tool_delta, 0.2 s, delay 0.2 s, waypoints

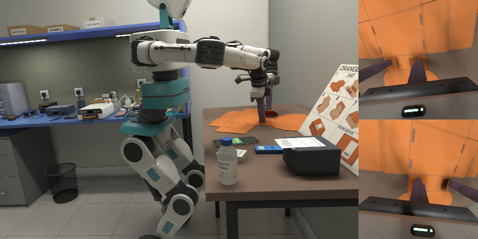R 347 284 1058, 15 96 24, 49 -28 82, 0. L 413 265 1173, -11 98 -18, 50 21 84, 0. Base. Camera 303, -2 23 97, 100 8 0

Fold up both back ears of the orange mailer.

R502497505501500500500 L499499525508500500500 B500500501
